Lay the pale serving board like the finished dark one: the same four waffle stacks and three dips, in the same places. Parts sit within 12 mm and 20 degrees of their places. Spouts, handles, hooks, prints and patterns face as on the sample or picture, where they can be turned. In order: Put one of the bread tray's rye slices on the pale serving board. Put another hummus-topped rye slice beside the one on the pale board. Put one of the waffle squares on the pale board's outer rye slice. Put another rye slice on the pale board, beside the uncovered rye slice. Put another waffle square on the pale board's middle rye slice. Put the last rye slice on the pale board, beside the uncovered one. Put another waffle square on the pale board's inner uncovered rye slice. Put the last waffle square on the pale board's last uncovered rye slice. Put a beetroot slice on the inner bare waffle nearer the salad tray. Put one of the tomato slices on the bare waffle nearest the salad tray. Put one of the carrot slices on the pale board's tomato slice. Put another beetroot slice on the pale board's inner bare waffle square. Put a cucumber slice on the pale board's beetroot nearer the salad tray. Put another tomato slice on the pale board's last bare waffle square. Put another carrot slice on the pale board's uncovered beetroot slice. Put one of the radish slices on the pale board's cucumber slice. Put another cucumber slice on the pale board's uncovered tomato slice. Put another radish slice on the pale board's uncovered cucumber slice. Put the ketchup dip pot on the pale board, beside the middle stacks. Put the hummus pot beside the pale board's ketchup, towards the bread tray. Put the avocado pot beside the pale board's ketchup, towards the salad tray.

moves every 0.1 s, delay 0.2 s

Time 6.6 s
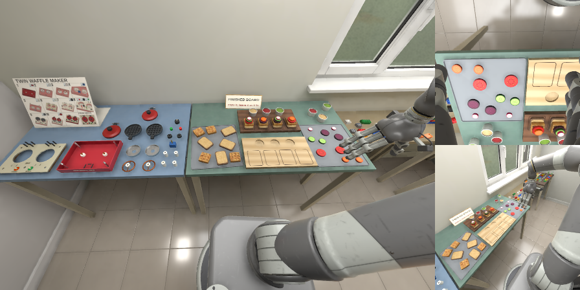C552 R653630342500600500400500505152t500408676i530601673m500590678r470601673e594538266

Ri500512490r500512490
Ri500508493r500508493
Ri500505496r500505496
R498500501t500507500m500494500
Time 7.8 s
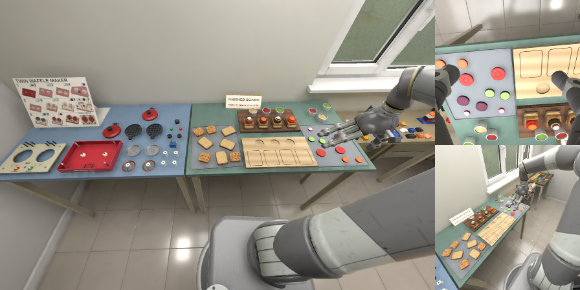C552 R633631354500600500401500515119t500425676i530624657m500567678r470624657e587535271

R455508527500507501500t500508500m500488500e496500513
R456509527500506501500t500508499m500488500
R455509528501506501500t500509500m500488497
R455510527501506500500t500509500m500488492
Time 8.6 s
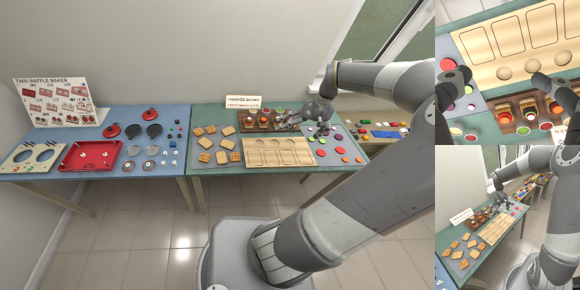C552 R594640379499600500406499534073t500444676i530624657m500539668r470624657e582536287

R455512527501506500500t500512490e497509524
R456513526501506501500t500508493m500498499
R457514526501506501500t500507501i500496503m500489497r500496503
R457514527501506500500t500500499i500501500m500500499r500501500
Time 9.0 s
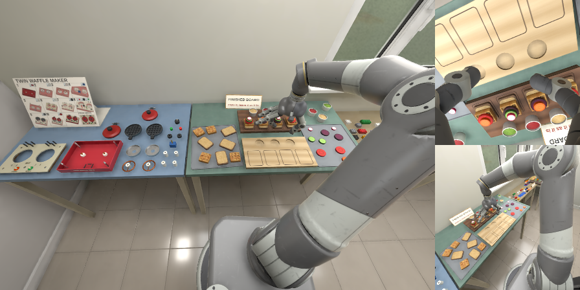C552 R575645391499600500410499543059t500456670i530624657m500539667r470624657e580540299

R456515527501506500500t500504497m500499500
R456516527501506501500t500508495i500497503m500494498r500497503
R457516526501506501500t500500495i500501499m500504501r500501499
R457516525501506500500e486518530
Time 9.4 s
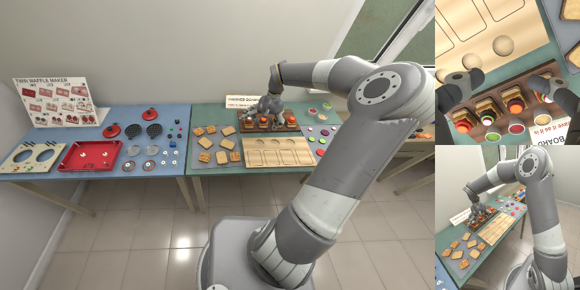C552 R558651401499600500414499551053t500460669i530624657m500535666r470624657e577544309

R457516526501505500500t500496498
R459516525501505500500
R464514522501505500500t500499499m500501500
R471511517501504501500
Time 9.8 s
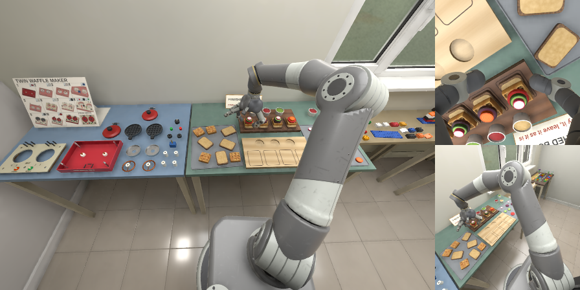C552 R539658413499600500419499558055t500460665i530624657m500538667r470624657e570552324

R482507511501503501500
R491504506
hold
hold
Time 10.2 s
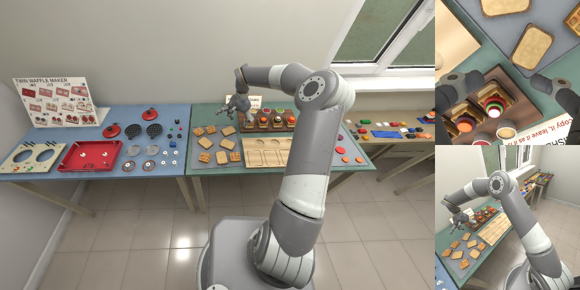C552 R528663420498600501422498563057t500459664i530625657m500539667r470625657e563559332

hold
R500500500
hold
R499500501500501500500
R498499502500503500500
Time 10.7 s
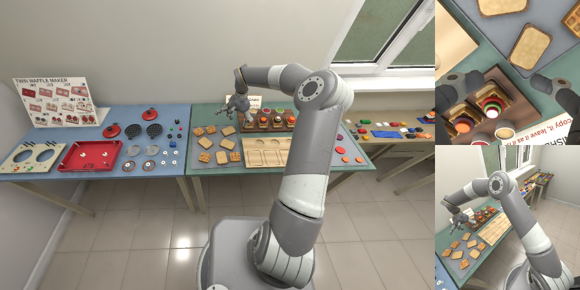C552 R528663420498600501422498563057t500459664i530625657m500539667r470625657e562559333

R494500503500507500500
R491501504500510500500
R488504506500513500500
R486508508500516500500
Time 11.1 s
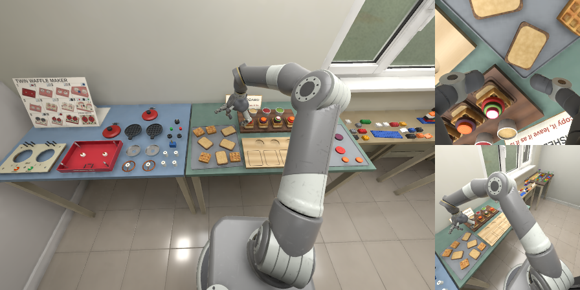C552 R525663421498600501429498570057t500459664i530625657m500539667r470625657e560560334

R485517508500517500500
R486525508500516500500
R490531506500512500500e495518513
R494532504501507500500
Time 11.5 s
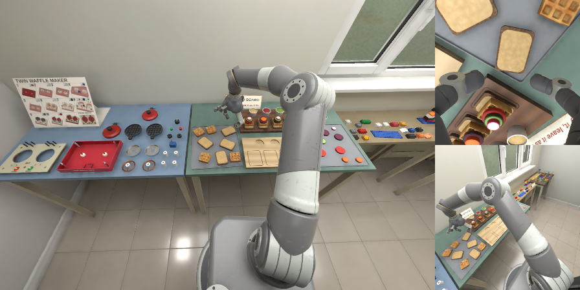C552 R520668425499600501446498584057t500459664i530625657m500539667r470625657e556563338

R497526501501503500500
R499516500
R500507500
hold
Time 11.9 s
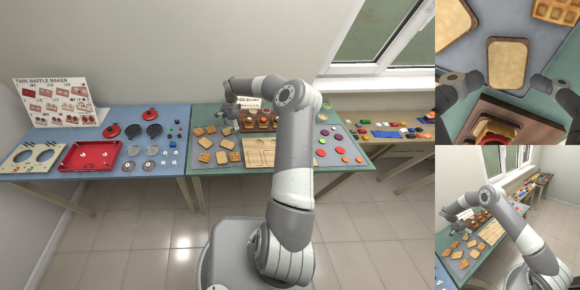C552 R517682426499600502454498589057t500459664i530625657m500539667r470625657e554571343

hold
hold
R500506500
R500512500500501500500
R500514500
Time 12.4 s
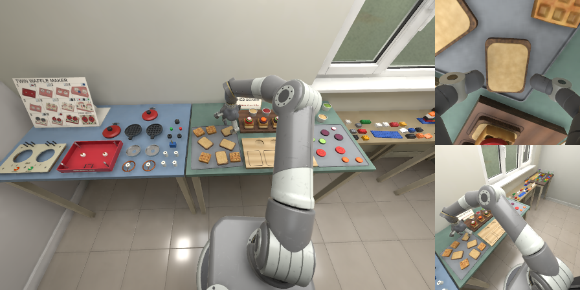C552 R517682426499600502454498589057t500459664i530625657m500539667r470625657e554571343

R500510500
R500505500
hold
hold
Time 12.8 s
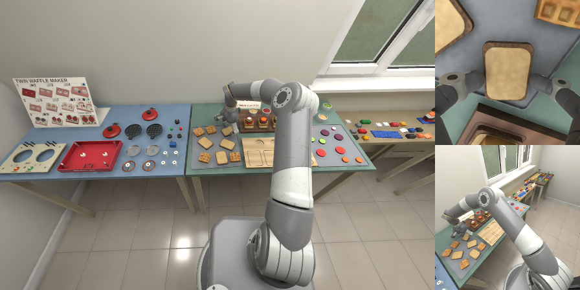C552 R517687426499600502455498589057t500459664i530625657m500539667r470625657e554573344

hold
R500502500t500505494m500495493
R500504500
R500504500
Rt500501500m500499500
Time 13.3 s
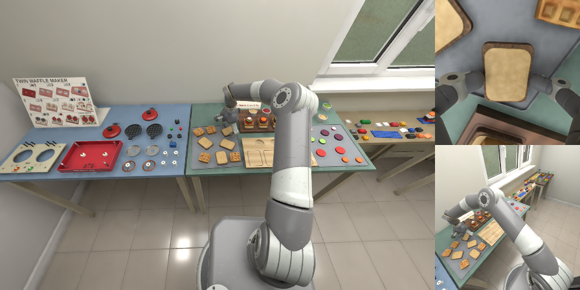C552 R517688426499600502455498589055t500460664i530625657m500538666r470625657e554574345

Rt500500504i500496504m500496501r500496504
R500501500t500500504i500493506m500495501r500493506
Ri500493506r500493506
Ri500492506r500492506
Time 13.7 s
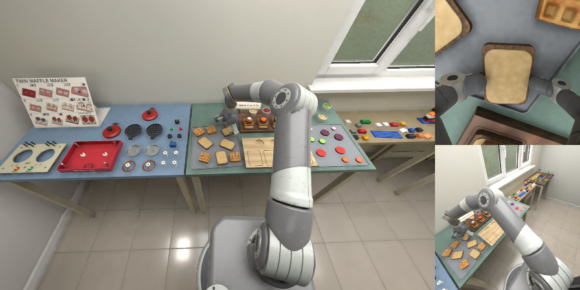C552 R517689426499600502455498589050t500462660i530624657m500536662r470624657e554574345

Ri500492506r500492506
Ri500492506r500492506
Ri500492505r500492505
Ri500492505r500492505
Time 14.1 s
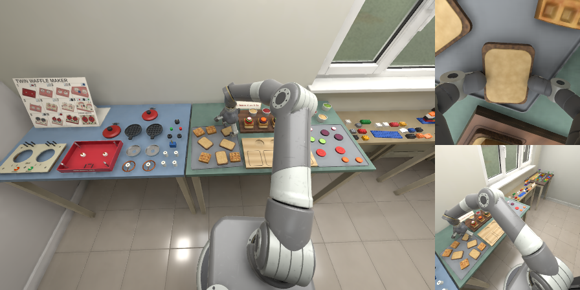C552 R517688426499600502455498589050t500462662i530614665m500535663r470614665e553574345

Rt500501500
R500501499i500494503r500494503
R500499499i500496502r500496502
R500498500t500502500i500498501m500495497r500498501
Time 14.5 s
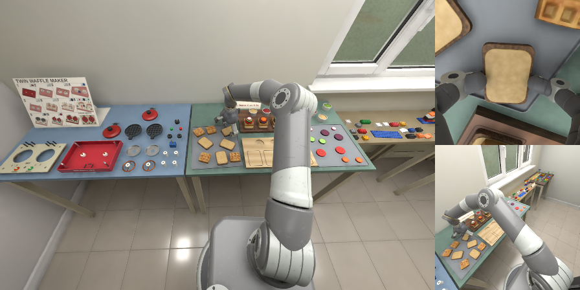C552 R517688426499600502455498589050t500462662i530606670m500535663r470606671e553574345

R500497500t500503498
R500497500t500504498i500498501m500495497r500498501
R500496500t500505497i500496502r500496502
R501493500i500494503r500494503
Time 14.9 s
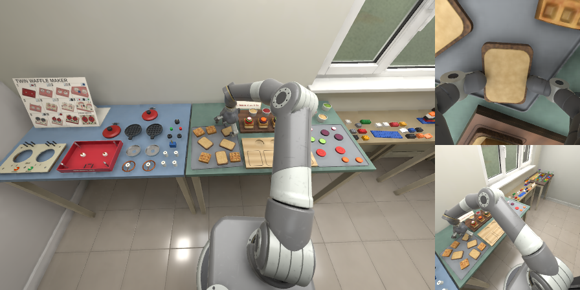C552 R517688426499600502455498589048t500462662i530603672m500534661r470603672e554573344

R501488500
R502478498500503500500i500496502r500496502
R504469494500507500500
R510465484500516500500e508472481
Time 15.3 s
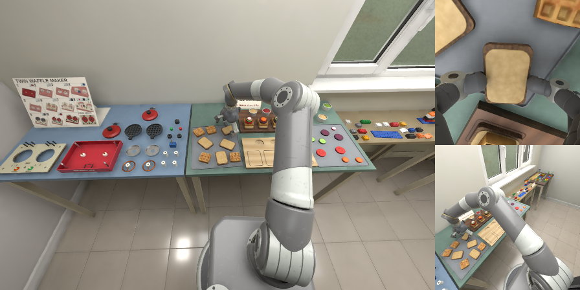C552 R517685426499600502455498589048t500463661i530598675m500534661r470598675e554572343

R516465476500526500500
R520472471500532501500
R521480468500534500500
R521488467499535500500
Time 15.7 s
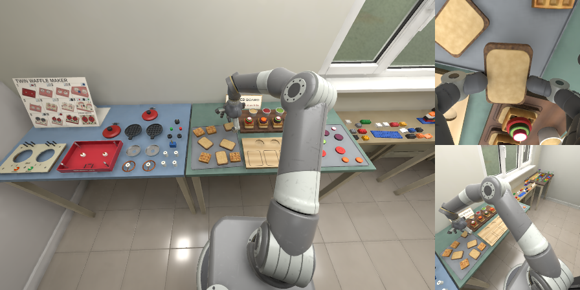C552 R521670420500600503478497597047t500464660i530596676m500533661r470596676e556560335

R521492467499536500500
R522495468499536500500
R522497468500536500500
R522500468500535500500e500482476
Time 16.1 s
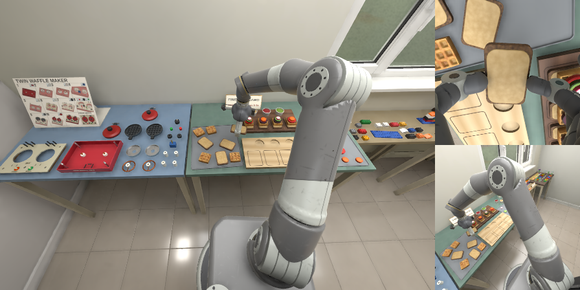C552 R532664404501600503537497593046t500464660i530596676m500533661r470596676e557543319

R521502468499535500500e499485478
R521504468499536500500e496487479
R521507468500535500500t500504496i500499501m500494498e495488481
R521514468500535499500e496491487
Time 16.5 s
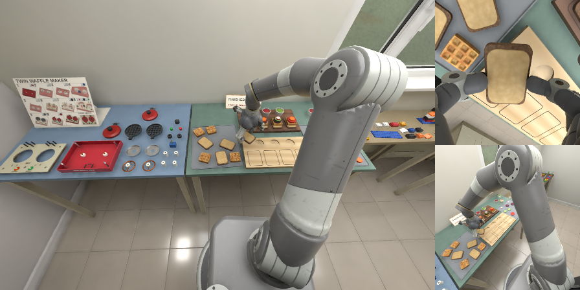C552 R541664389502600502580497559046t500464660i530596676m500533661r470596676e555536308

R520522470499533499500
R515528477499525500500
R509529486500516500500
R505522493500508500500
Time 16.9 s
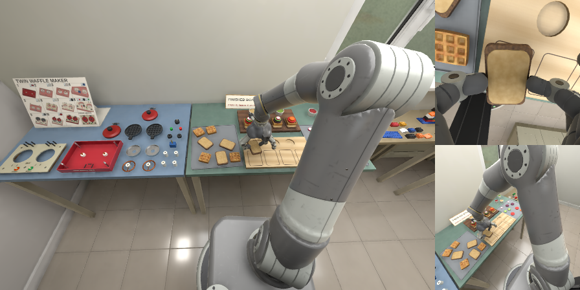C552 R550672376504600500599496512046t500464658i530595676m500533661r470596676e555534306

R502514497
R500506500
hold
hold
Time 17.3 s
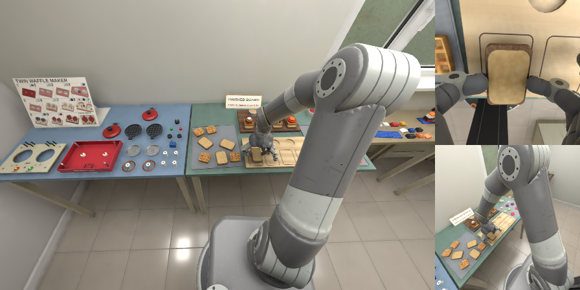C552 R552680373503600500600497502045t500465658i530595676m500533661r470596676e555536309

hold
R500505500t500502498i500501499m500495498
R499510500t500502499i500503498r500502499
R499511500i500506497m500496499r500505498
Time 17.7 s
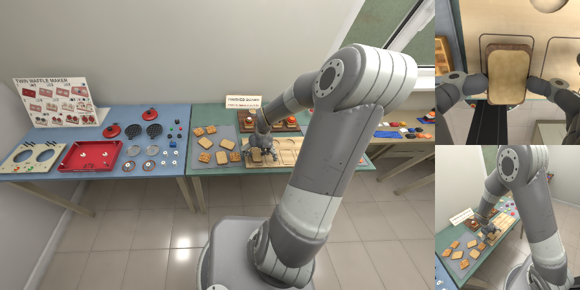C552 R552680373503600500600497502045t500465658i530595676m500533661r470596676e555536309

R500508500t500502499i500507496r500507497
R500504500i500507496m500497499r500507496
Ri500506497r500506497
R500500500i500505497r500505497
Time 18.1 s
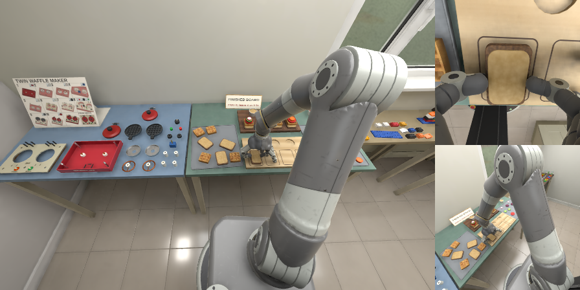C552 R552685373503600500600497502045t500464657i530600674m500533661r470600674e555538312

Ri500504498r500504498
Rt500501500m500498499
R500497500i500499500m500499500r500499500
R500494500t500499501i500498501m500501500r500498501
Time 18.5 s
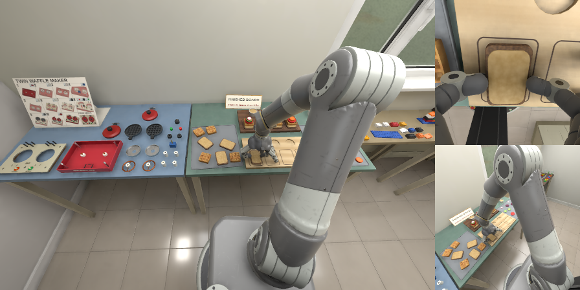C552 R552685373503600500600497502046t500464657i530606670m500533661r470606670e555538312

R500495500t500498503m500502500
Rt500497505m500504502
Ri500509495m500506506r500509494
Rt500498503i500512492r500514491
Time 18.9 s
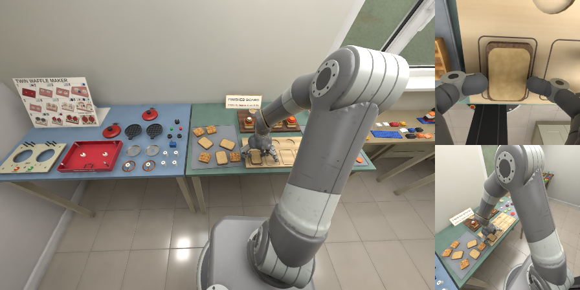C552 R552683373503600500600497502047t500464658i530606670m500534661r470606671e555537311

Ri500514490m500502504r500515490
R500499500t500499501i500511491m500500501r500511492
R500495500r500506495
R499490501500499500500i500505496
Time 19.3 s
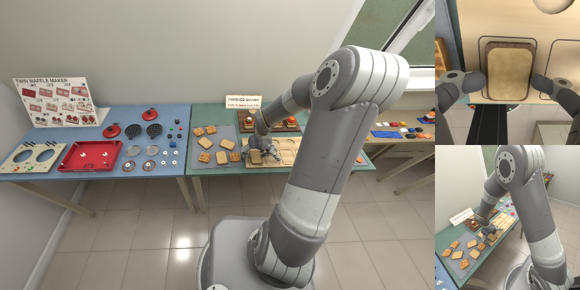C552 R552683373503600500600497502056t500461663i530616664m500540667r470618663e555537311

R492485505500493500500t500499501r500502498
R483484512500486500500
R472489519500478500500r500501499
R463495525500470500500r500503497
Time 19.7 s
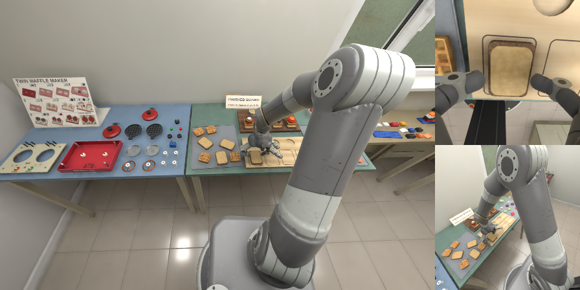C552 R550679374503600500600497507056t500460664i530625657m500539667r470623658e554536309

R459499528500467500500e499514520
R458500528499467501500
R459501528499467501500
R460503527500468501500
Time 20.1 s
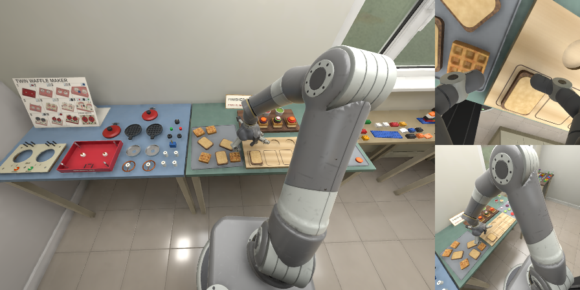C552 R536676384503600502588496547057t500459665i530625657m500539667r470622659e553539314

R467508523500473501500
R475512517501480501500
R486512510501488500500
R494510504501495500500
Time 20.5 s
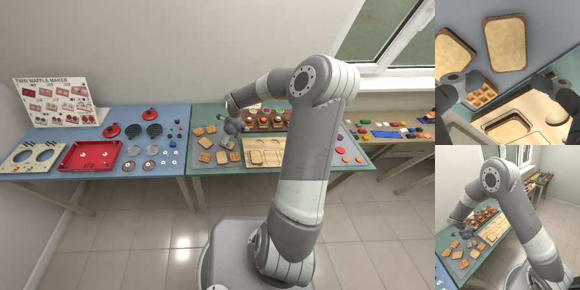C552 R519678396501600501557498582057t500459665i530625657m500539667r470622659e551547325

R498506501
hold
hold
R500506500500500500500
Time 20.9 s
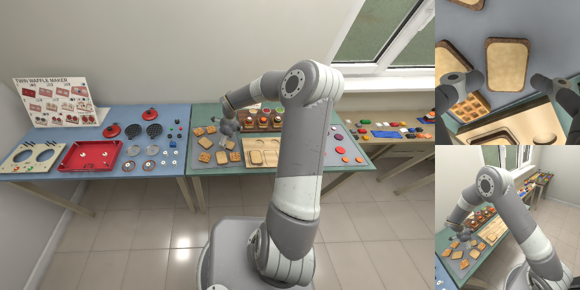C552 R514682399501600502548498588057t500459665i530625657m500539667r470622659e550551329

R500512501
R500514501
R501510500
R501505499
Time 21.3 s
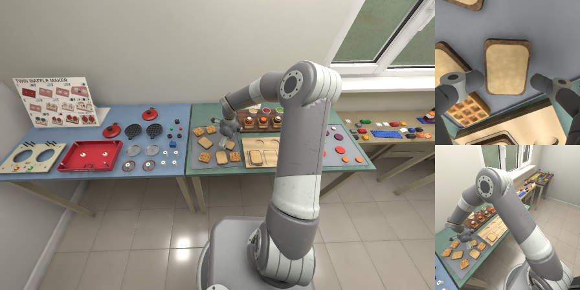C552 R514685399501600502548498588057t500459665i530625657m500539667r470622659e549553331

hold
hold
hold
R500502500t500504494m500495493r500502498
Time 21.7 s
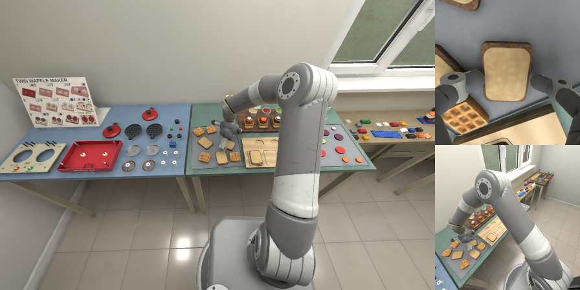C552 R515687399501600502548498588057t500459665i530625657m500539667r470622659e549554332

R500504500t500505493
R500504500t500502497m500495494
R500503500t500498503m500499501
Rt500500503i500498502m500496501r500501499
Rt500501503i500494505m500495501r500497503
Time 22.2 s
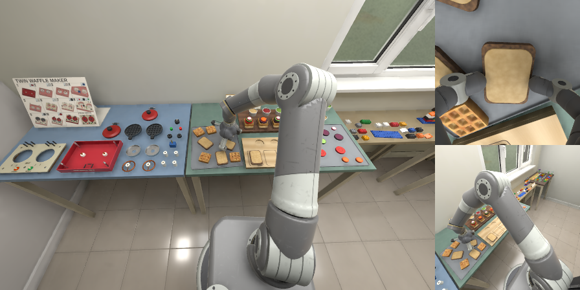C552 R515689399501600502548498588051t500462660i530625657m500536661r470622660e549554332

Ri500492507r500494505
Ri500492507r500493505
Ri500492506r500493506
Ri500495504r500494505
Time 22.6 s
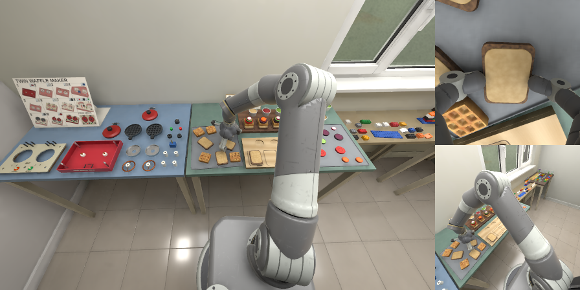C552 R515689399501600502548497588051t500461663i530620661m500535663r470621661e549554332

Ri500496503r500493505
Ri500496502r500496502
Rt500501500i500499501m500495498r500498501
R500501500i500499501
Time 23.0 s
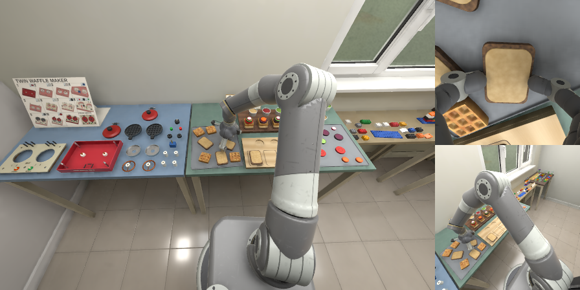C552 R515688399501600502548498588050t500462663i530613667m500535663r470614666e549554332

R500499500i500497502
R500498499i500500499r500506496
R499497499t500503498i500502499m500496497
R500497500i500499500
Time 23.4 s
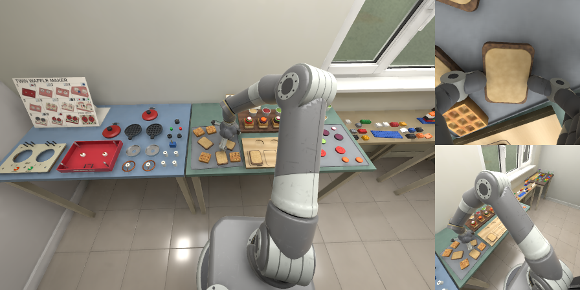C552 R515688399501600502548498588049t500462663i530609669m500534663r470606671e549554332

R500497500i500495503m500497497
R500493500t500503498i500495503m500495497r500500499
R502487499t500503498i500493504m500493497r500499501
R512481496500505500500t500505496i500493504m500494498r500498501e509488488
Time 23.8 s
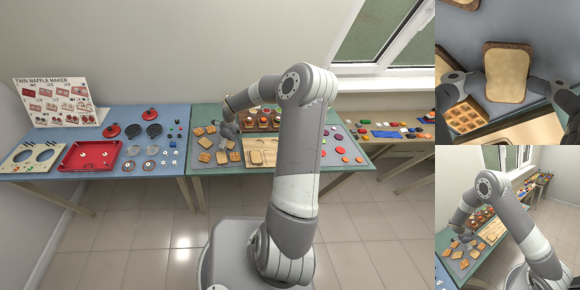C552 R515687399501600502548498588048t500462662i530607670m500533661r470611668e549553331

R524478491500512500500
R537482485500518500500i500495502r500501499
R545490480500523500500
R550496479500526500500i500497501
